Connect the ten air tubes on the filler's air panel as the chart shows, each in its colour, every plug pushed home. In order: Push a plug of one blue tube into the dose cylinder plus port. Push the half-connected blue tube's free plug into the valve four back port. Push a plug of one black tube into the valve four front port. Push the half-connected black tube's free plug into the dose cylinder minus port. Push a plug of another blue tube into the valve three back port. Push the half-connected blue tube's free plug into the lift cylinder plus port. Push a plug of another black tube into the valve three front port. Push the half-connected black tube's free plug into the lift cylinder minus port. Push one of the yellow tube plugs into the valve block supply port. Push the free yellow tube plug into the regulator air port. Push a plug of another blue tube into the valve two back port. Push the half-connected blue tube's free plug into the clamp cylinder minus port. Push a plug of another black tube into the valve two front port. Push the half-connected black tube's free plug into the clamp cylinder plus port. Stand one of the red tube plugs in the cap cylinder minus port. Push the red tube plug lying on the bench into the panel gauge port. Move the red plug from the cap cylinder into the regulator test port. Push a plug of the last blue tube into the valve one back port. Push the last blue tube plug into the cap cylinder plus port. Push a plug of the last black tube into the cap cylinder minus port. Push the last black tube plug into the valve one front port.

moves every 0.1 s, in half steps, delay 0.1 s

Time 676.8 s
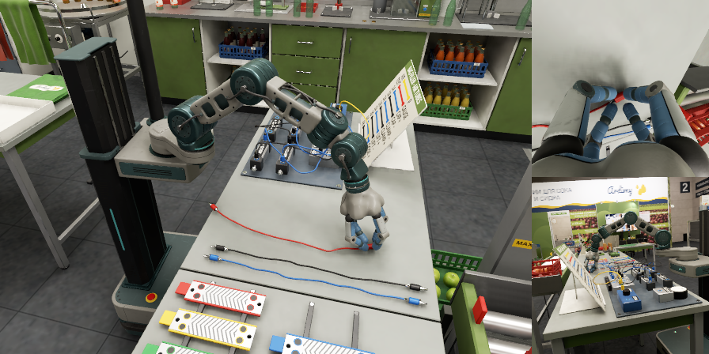C536 R568678418528593475549464421028t500477656i524500657m500524657r476500657e493588467

Rt500493502
R501500502
R501484502t500493502r501500500
R501466502
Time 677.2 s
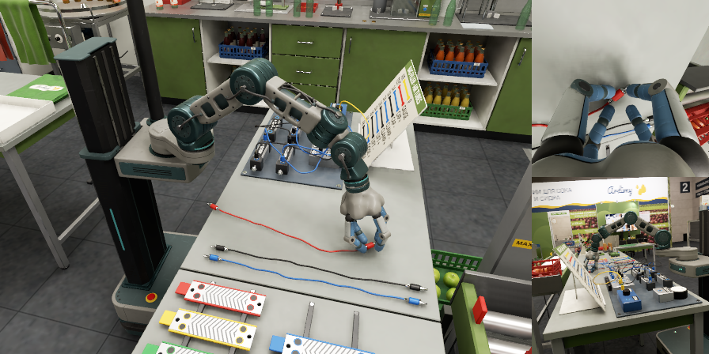C536 R568678418528593475549464421035t500473657i527500657m500527657r472500657e493587467

R500470500t500499500
R500486500t500503499
hold
Rt500503500
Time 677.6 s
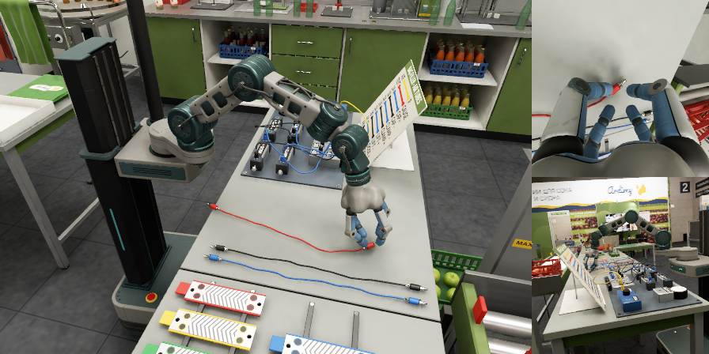C536 R568673418528593475549464421038t500471658i527500657m500527657r473500657e492586468

hold
R498496496503494492500t500501500
R496492491504486485500
R493486484506478480500
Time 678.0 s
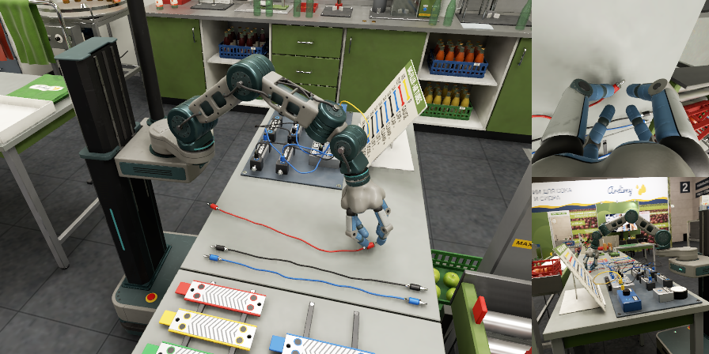C536 R568672417534591478551462423035t500473658i527500657m500527657r473500657e489585466

R495484485509474476500
R494486483511474475500
R494484483510474474500
R496484482510472474500
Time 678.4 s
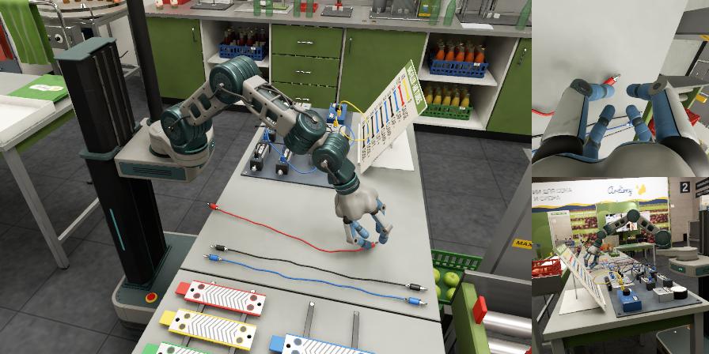C536 R567669414552585491558458430035t500473657i527500657m500527657r473500657e480584457

R496484482510472474500
R494484481509474472500
R494484483509474472500
R496486482510472474500
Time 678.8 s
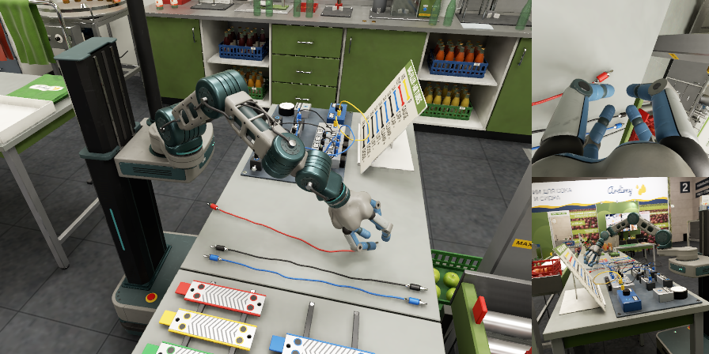C536 R567665411567574508562451439035t500473657i527500657m500527657r473500657e473590445

R496486482511474475500
R495490485508478479500
R495490489507482481500
R498496495503488488500
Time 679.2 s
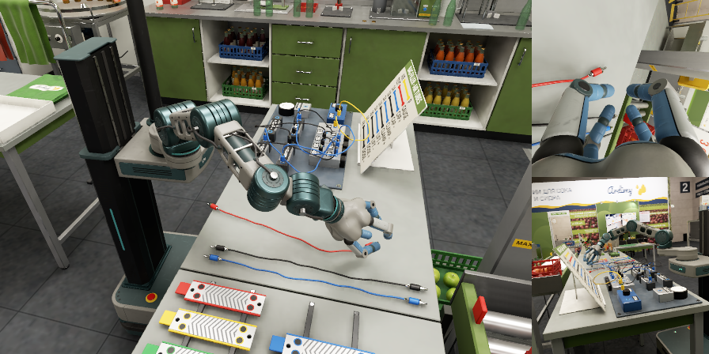C536 R567662408574562524564445446035t500473657i527500657m500527657r473500657e471605435

hold
hold
hold
R499508518502496499500
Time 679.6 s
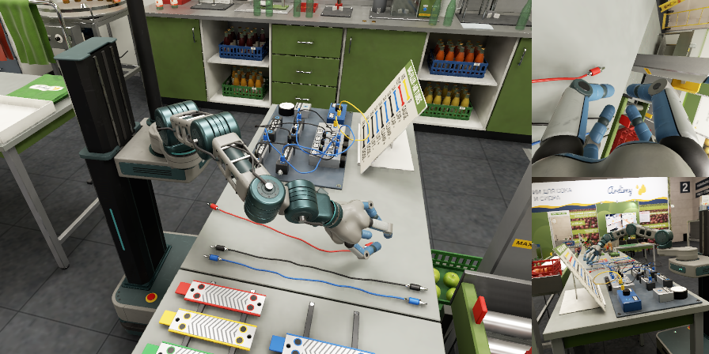C536 R567662408575560526563443447035t500473657i527500657m500527657r473500657e471607433

R499518538503490497500
R503530545502486495500
R506544539502484495500
R507550525501488497500
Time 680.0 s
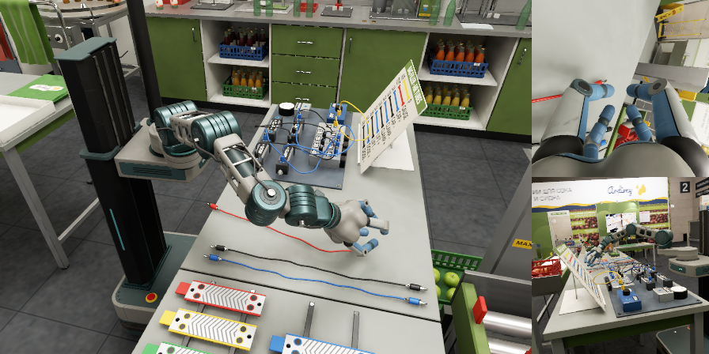C536 R567668416575558533566442452035t500473657i527500657m500527657r473500657e472609433

R506548513
R500536504
R501526502i499500500m500499500
R500520500t500504499i494500498m500494498r505500498
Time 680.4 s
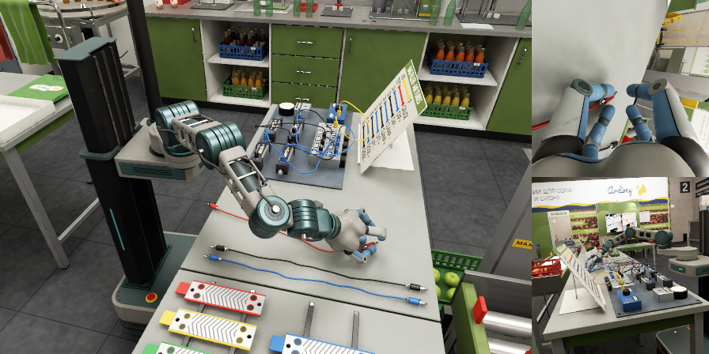C536 R568676418574557535567442454035t500473657i527500657m500527657r473500657e473614433

R500518500t500503500i497500500m500497500r503500500
R499518498t500504499i493500498m500494498r506500498
R499520498t500506497i488500495m500488495r511500495
R502520499t500507497i485500493m500485493r513500494
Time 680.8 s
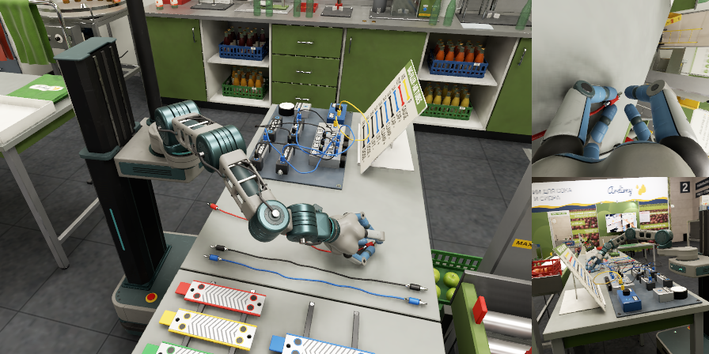C536 R568678418574557535567441454021t500480655i520500656m500521655r480500655e474616433

Rt500506497i487500493m500486493r513500494
R502512499i492500496m500492496
R502492499i496500498m500496498
R500472500
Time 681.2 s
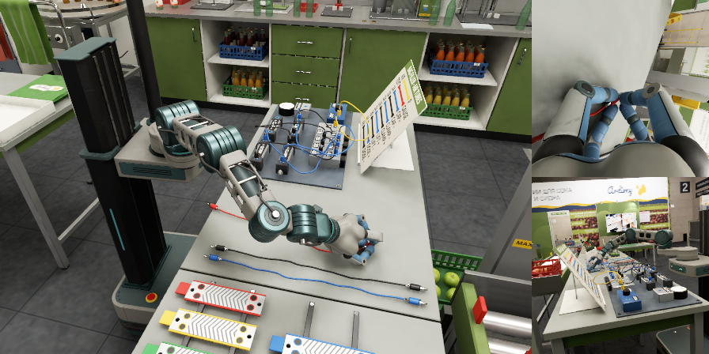C536 R568678418574558535567442454011t500481655i511500651m500511651r481500654e474615433

R500470500t500505498i499500500m500499500r509500496
Rt500502499i505500502m500505502r503500499
Rt500501500i506500503m500506503r501500500
Rr501500500
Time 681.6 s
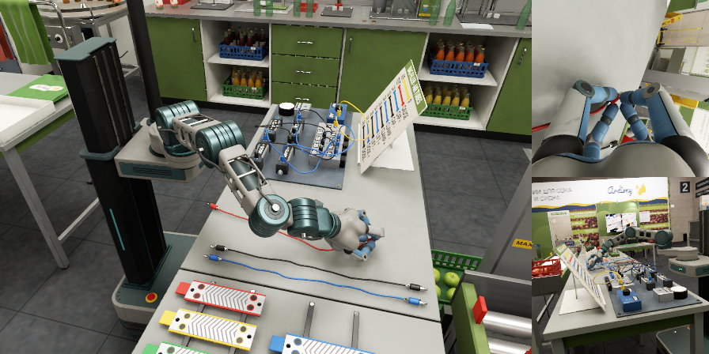C536 R568675418574558535567442454016t500479655i514500653m500514653r482500655e473613433

hold
R499494503t500503499i500500501m500500501r503500499
R492476510500502500500
R480456520499504503500t500504499i499500500m500499500e476428515
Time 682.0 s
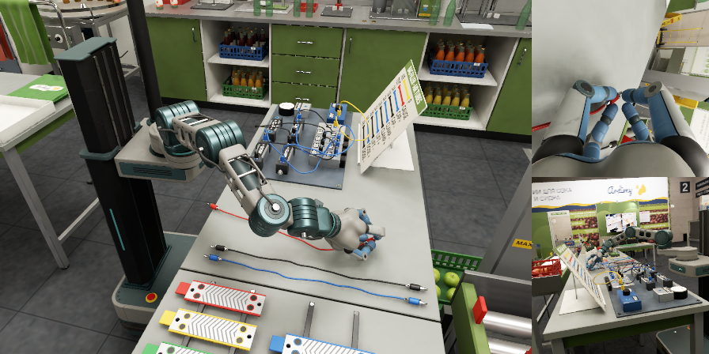C536 R567673419574557535567442453019t500479656i516500654m500516654r481500655e473609434

R463438534496504506500r504500499
R447430548496502511500i498500499m500498499r505500498
R437432559495500513500t500505498i496500498m500496498r507500497
R430442564494500516500t500507497i495500497m500495497r509500496
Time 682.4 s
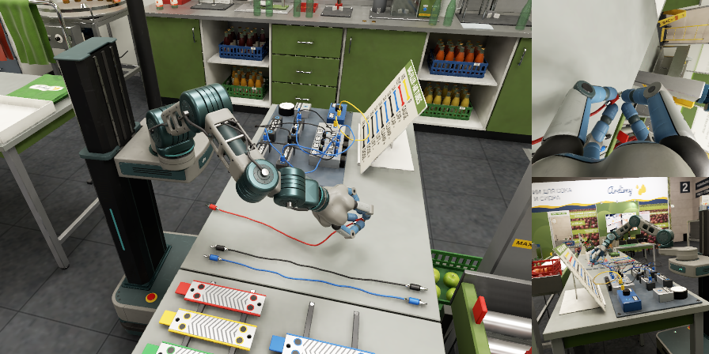C536 R557659428571563531569445453016t500479656i514500654m500515654r482500655e463587443

R423448568495500518500t500508496i494500497m500494497r510500495
R421454568493498519500t500509496i494500497m500494497r512500494
R419460569494498520500t500510495i494500496m500494496r513500493
R419462569493498523500i495500497m500495497
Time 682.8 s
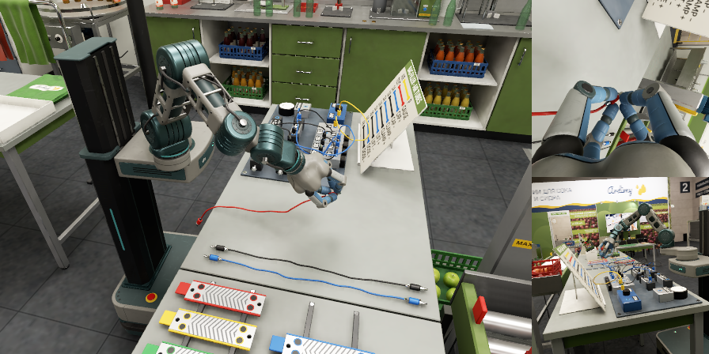C536 R539649442563573527575451456012t500480656i511500652m500511652r483500655e449569459

R419464569491496524500
R417468570491492524500r512499494
R417470568490488526500
R417472568489486529500
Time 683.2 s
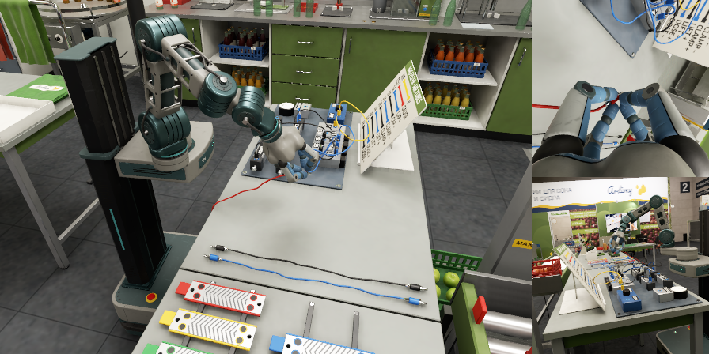C536 R521642456549584523584461463011t500480655i510500651m500511651r483500655e435561475

R421476573487484530500e440494557
R423482576486482528500
R424486580486482528500
R429488587484480529500
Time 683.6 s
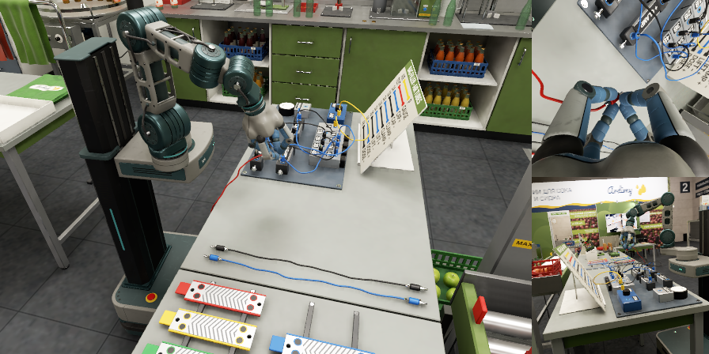C536 R503639472530594518594475477011t500480655i510500651m500511651r483500655e421561488

R436490592484478527500
R443494593483476525500
R461496599483474525500
R480498603482472523500
